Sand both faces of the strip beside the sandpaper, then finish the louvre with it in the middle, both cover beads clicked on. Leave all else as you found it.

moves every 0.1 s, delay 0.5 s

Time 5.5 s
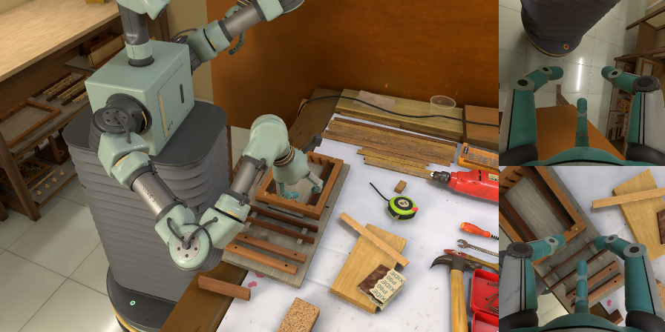C540 R531688453540588525501527404040t500467646i522513645m478513645e467676395 L469669624449579466422441479063t500540647i534481647m466481647e521608580

R525506501498519511500e524479525 L494444475493500521500
R525506501498519511500e524481528 L504448469492496520500
R526505500498519511500 L514453463492493519500
R525505500499519511500 L520457460492491517500
R525506501498519511500e524483538 L524461458492490516500e506513485
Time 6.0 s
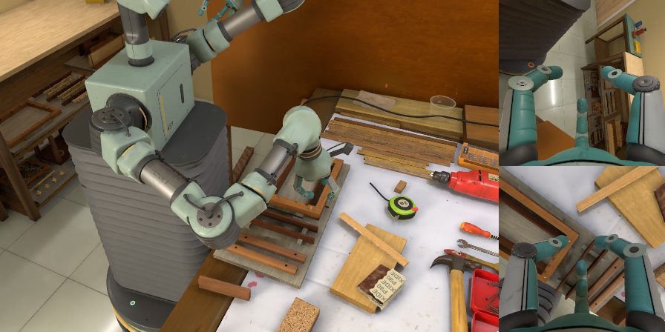C540 R542691453528595512466521408043t500470646i525514646m475515646e477663401 L458643620423555467444417491063t500540647i535480647m466480647e521606574

R525509500498519511500e524483542 L525463457492490515500e512530478
R527520498498517509500 L528467456493489514500e521555485
R527532495499513507500 L532474454494488513500e528583495
R522534494499508504500 L538486454496486511500e526597510
R514529495 L541498455498485508500e519605524
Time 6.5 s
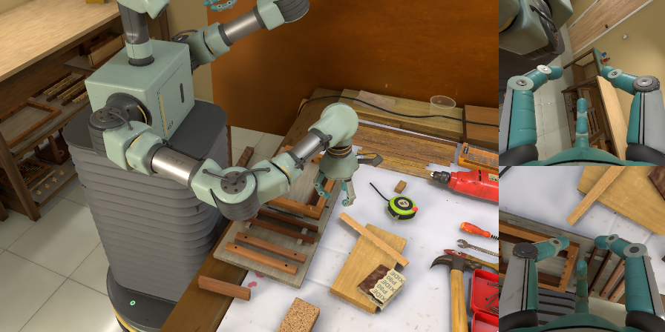C540 R554694453512599503437510423043t500470646i525515646m475515646e488654413 L462620605414526456471404499063t500540647i535480647m466480647e522608563

R505517497 L542507457499484506500e509604535
L542511457500484504500e499595544
L543514458501485504500e490584548
L544515458501485503500e486568541
L544518459502485503500e485552532
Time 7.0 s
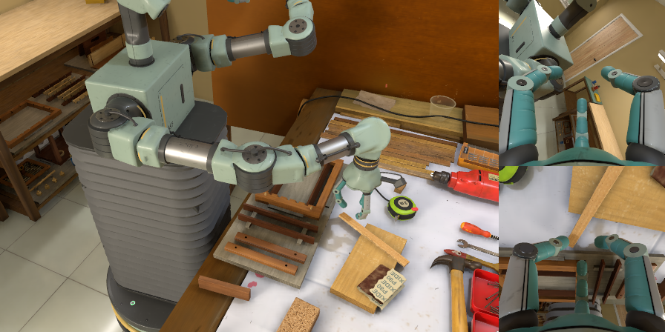C540 R566706451499600500422500438043t500470646i525515646m475515646e497652432 L478608584420505440491401505063t500540647i535480647m466480647e531632558

L543522461502485502500e486541523
L540529465504486501500e484538523
L537537471506487499500e482536527
L532545477508489497500e479535532
L529551482509490496500e477532534
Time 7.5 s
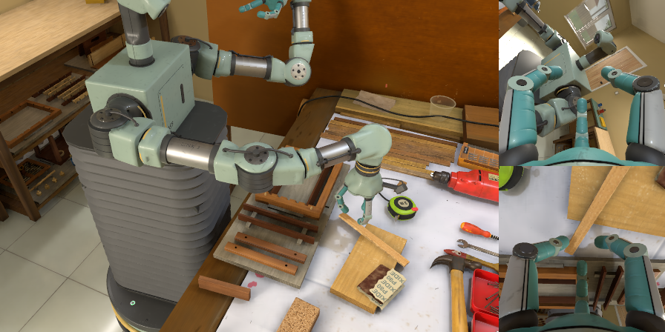C540 R567709451500600500422500438043t500470646i525515646m475515646e498655434 L499613565436500423497400503063t500540647i535480647m466480647e531671575

L528553484510491496500e476528532
L527553485510491496500e477523529
L527552484510492496500e479519526
L527552484510492496500e481517522
R498499499 L526552484510492496500e484514517
